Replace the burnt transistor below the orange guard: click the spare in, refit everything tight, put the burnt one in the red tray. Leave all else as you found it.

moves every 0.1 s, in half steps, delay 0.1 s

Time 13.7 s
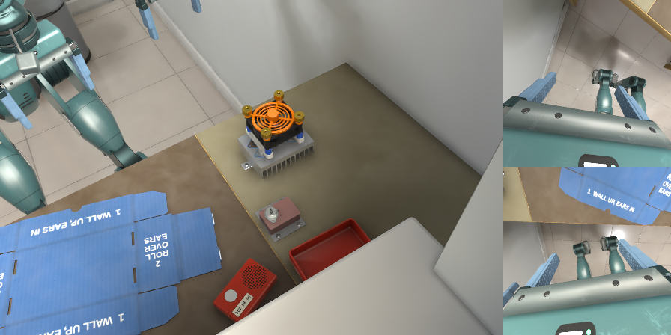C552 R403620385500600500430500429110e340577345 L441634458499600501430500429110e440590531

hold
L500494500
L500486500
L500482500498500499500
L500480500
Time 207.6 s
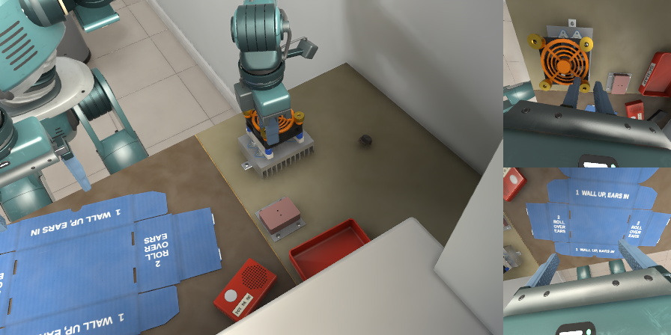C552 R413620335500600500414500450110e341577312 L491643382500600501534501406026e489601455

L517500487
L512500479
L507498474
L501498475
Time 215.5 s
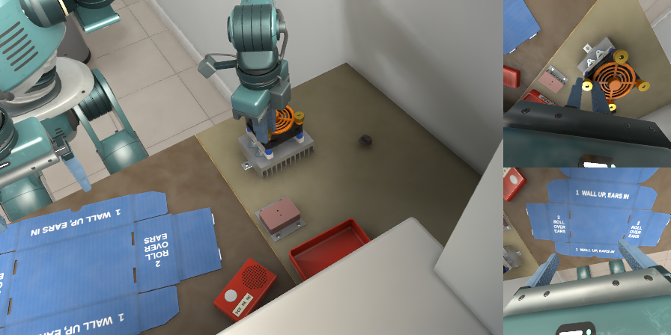C552 R413620334500600500414500450110e341577312 L489644382500600500546500589018e489601456

hold
hold
hold
L500492500
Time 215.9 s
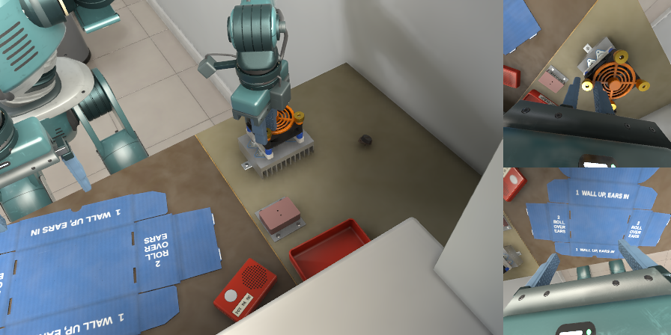C552 R413620334500600500414500450110e341577312 L489644382500600500546500589026e489601456

L500482500
L498478503500480500500
L495480509500454500500
L486484524500436500500
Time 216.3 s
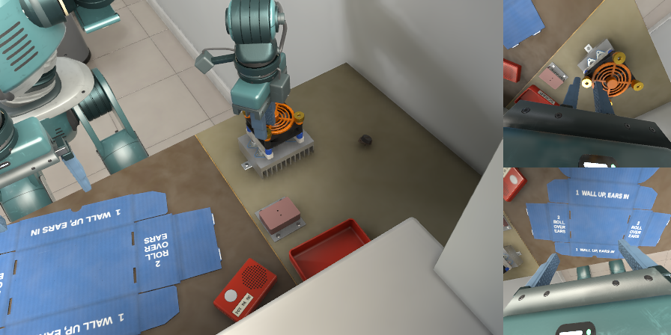C552 R413620334500600500414500450110e341577312 L488640383500600500536500593026e489601456

L474492543500426500500
L469498556500420500500
L468502558499416502500
L474510543499416502500
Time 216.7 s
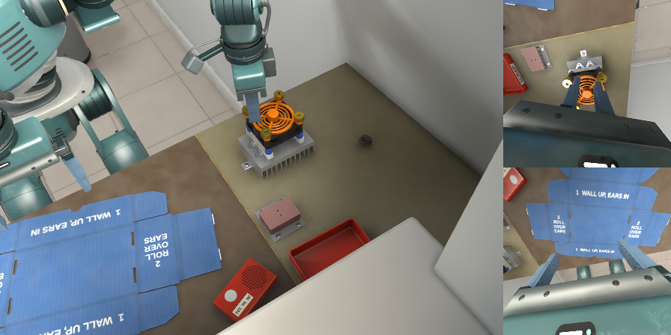C552 R413620334500600500414500450110e341577312 L483638392501600500479500598026e487597464

L486516524501418503500
L495520509501418503500
L499520502500418500500
L500514500500410500500
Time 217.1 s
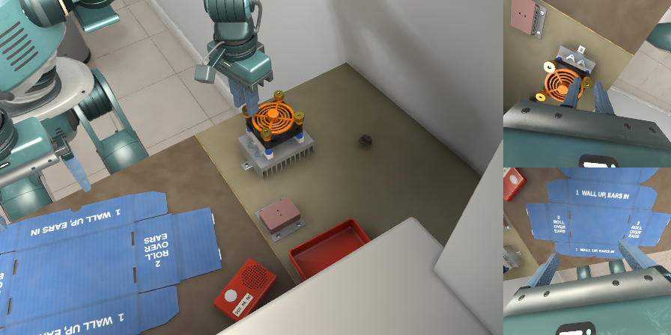C552 R413620334500600500414500450110e341577312 L480642397500600500426500567026e484595472

L500504500499400502500
L500500500499398502500
L500500500501396503500
L500500500502394501500
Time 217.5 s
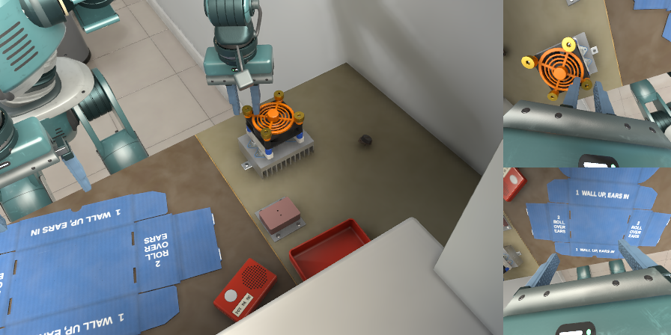C552 R413620334500600500414500450110e341577312 L480643397500600500400500507026e484595472

L500500500500394500500
L500500500499396502500
L500500500499394502500
L500500500500394500500
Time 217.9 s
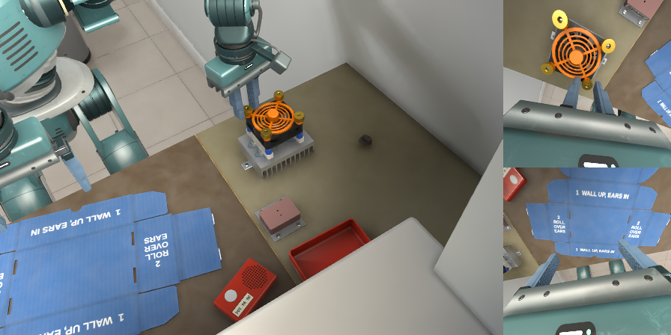C552 R413620334500600500414500450110e341577312 L480643397500600500426500433026e484595472

L500500500500394500500
L500500500499394502500
L500500500499394502500
L500500500500394500500
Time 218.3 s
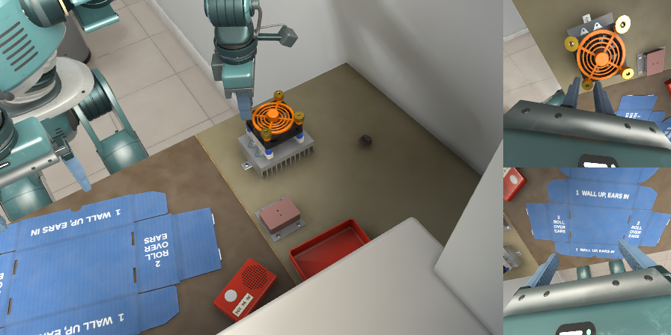C552 R413620334500600500414500450110e341577312 L480643397500600500508500400026e484595472

L500500500500396500500
L500500500499396502500
L500500500499394502500
L500500500500426500500
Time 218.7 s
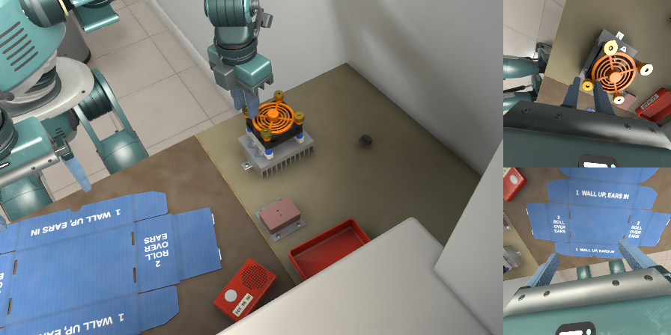C552 R413620334500600500414500450110e341577312 L480643397500600500577500437026e484595472

L500500500500470500500
hold
hold
L500500500500546500483
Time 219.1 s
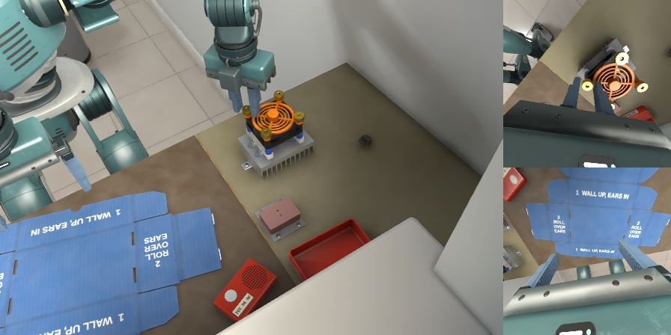C552 R413620334500600500414500450110e341577312 L480643397500600500590500457026e484595472

L500500500500592500500
L500500500501604498500
L498500499501606498500
L498500499500606500500
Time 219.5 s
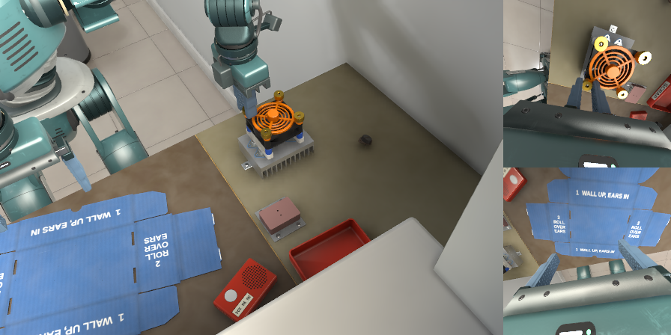C552 R413620334500600500414500450110e341577312 L480643397500600500546500411018e484595472

L498500499500606500500
L497500501501606498500
L497500501501606498500
L497500501500608500500
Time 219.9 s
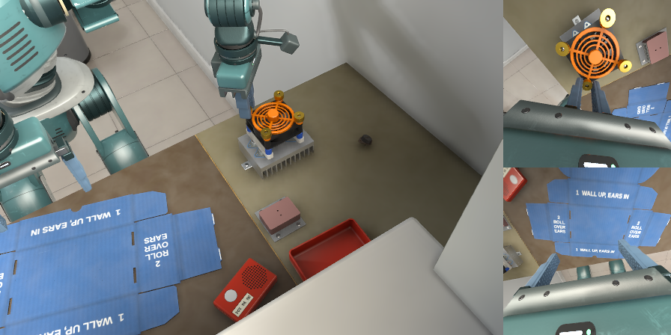C552 R413620334500600500414500450110e341577312 L480643397501600500467500406018e484595472

L497500501500608500500
L497500501501608498500
L499500502501602498500
L499500502502578501500
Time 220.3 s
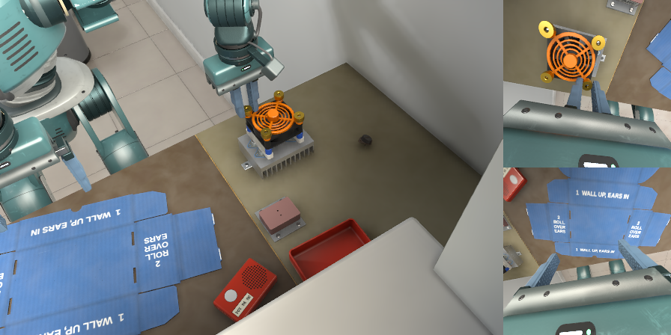C552 R413620334500600500414500450110e341577312 L480643397501600500413500450018e484595472

L500500500500474500500
hold
hold
hold
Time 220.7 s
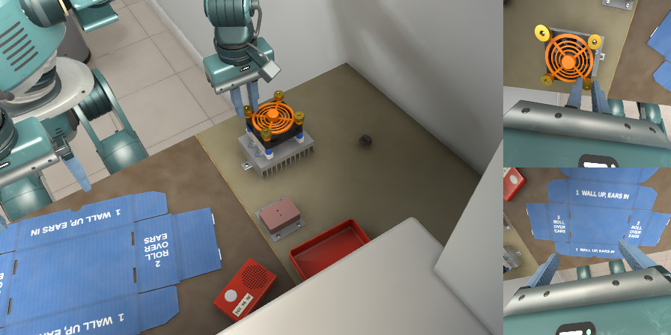C552 R413620334500600500414500450110e341577312 L480643397501600500410500457018e484595472

hold
L500500500500500500510
L500500500500500500508
hold
hold
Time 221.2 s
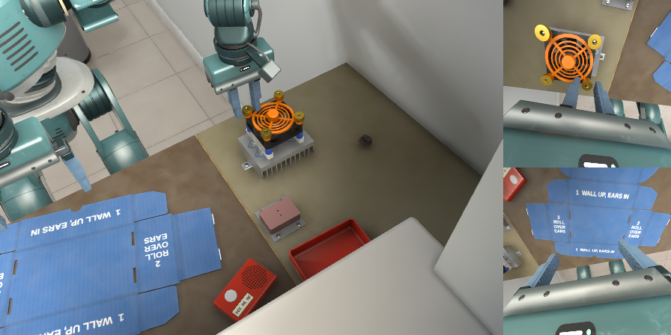C552 R413620334500600500414500450110e341577312 L480643397500600500410500457027e484595472

L500496500
L500486500
L504476500500506500500
L519472500500524500500
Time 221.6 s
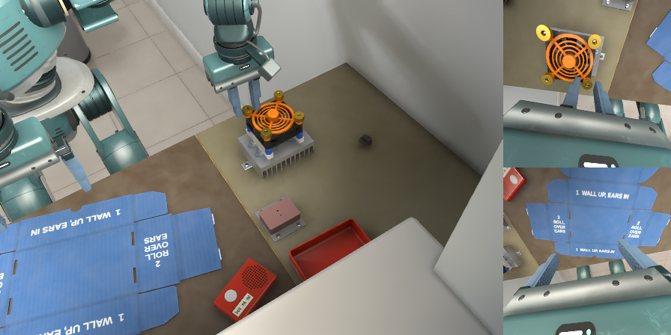C552 R413620334500600500414500450110e341577312 L480642397501600500410500457026e484595472

L539476498500540500512
L568488496500546500500
L589496495500548500500
L600500497501548498500
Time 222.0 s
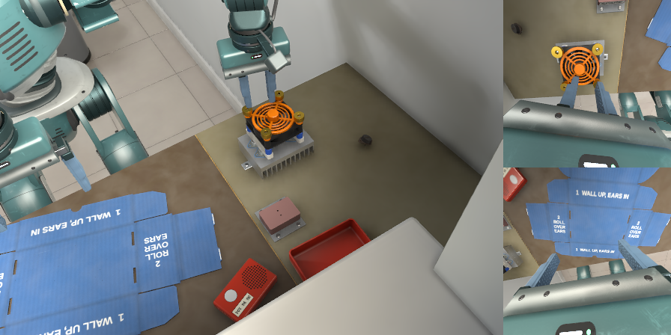C552 R413620334500600500414500450110e341577312 L486637397500600500403500477032e485596470

L604500495501550498500
L604500495501548498500
L605502496501548498500
L603508496499548497500
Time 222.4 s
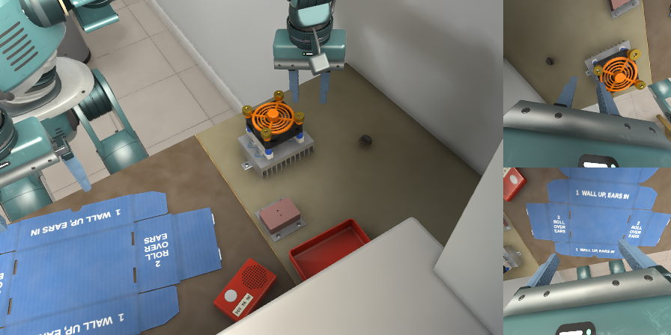C552 R413620334500600500414500450110e341577312 L512637395500600500402500519038e487600464

L595522494499548497500
L575546496501548498500
L553568497501550498500
L529580499499550497500
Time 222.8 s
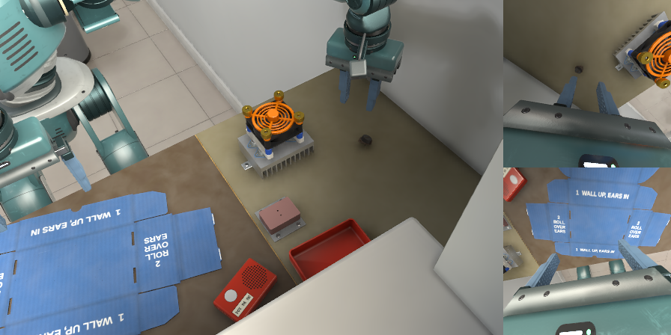C552 R413620334500600500414500450110e341577312 L532642395499600500415499553038e489604453

L510576499499548497500
L503554499499548497500e499504506
L501532498498542499500
L500512500500522500500
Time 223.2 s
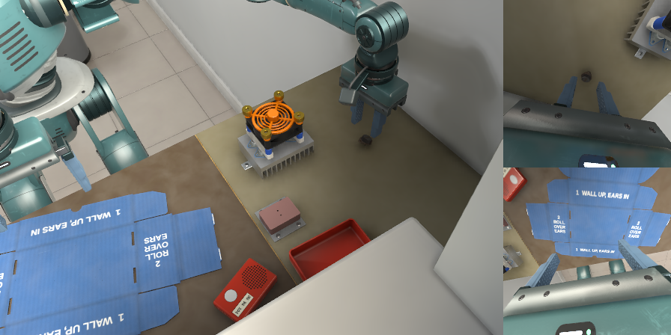C552 R413620334500600500414500450110e341577312 L535658394500600500441500581038e488607452

L498504499500506500500
hold
hold
L502506504
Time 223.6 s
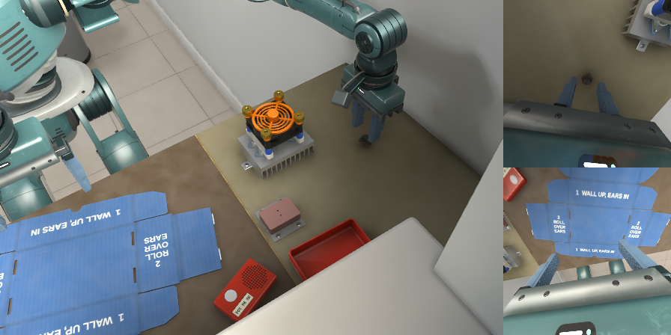C552 R413620334500600500414500450110e341577312 L535659394500600500450500586038e488607453

L506516506
L505528503
L503538499501500498500
L502534501
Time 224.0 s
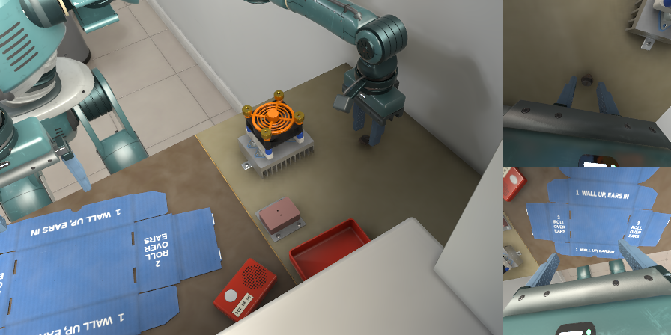C552 R413620335500600500414500450110e341577312 L536663395500600500450500586038e488608453

L500520500
L500508500
hold
L500500500
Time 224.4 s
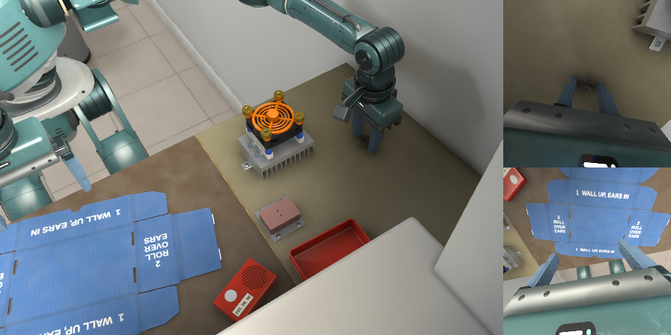C552 R413620334500600500414500450110e341577312 L536668395500600500450500586038e488610452

L498500499500500500483
hold
hold
hold
hold
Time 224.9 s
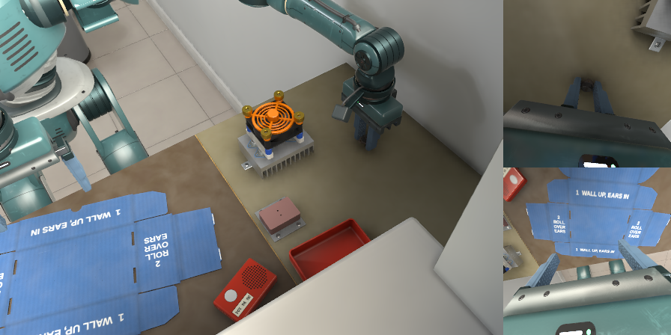C552 R413620334500600500414500450110e341577312 L536668395500600500450500586024e488610452

hold
L500488500
L501472498
L499454495
L495446485
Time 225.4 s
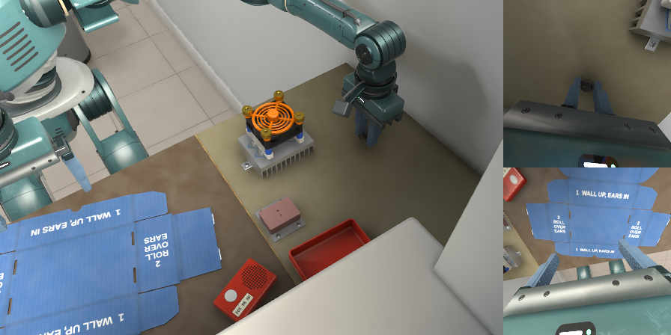C552 R413620334500600500414500450110e341577312 L536664395500600500450500586024e488609452

L486456461
L477476437
L471492420
L469498411
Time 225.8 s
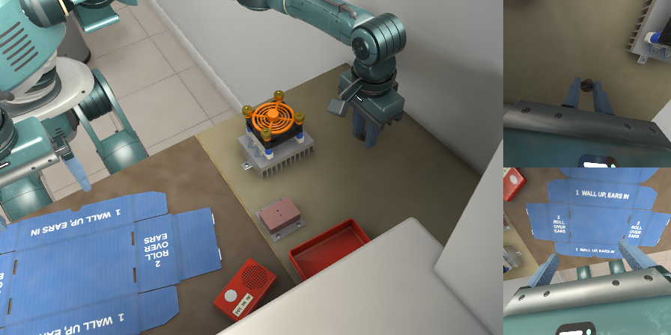C552 R413620334500600500414500450110e341577312 L532655384500600500450500586024e489608446

L467500408499500502500
L467500408
L467500408
L467500408
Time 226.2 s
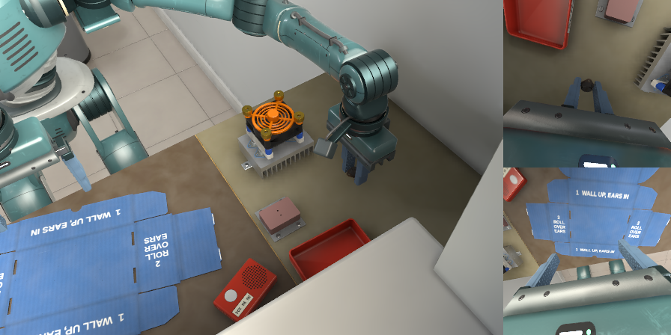C552 R413620335500600500414500450110e341577312 L525655364500600500450500586024e488611430

L467502408
L469502409
L470502414
L473506425
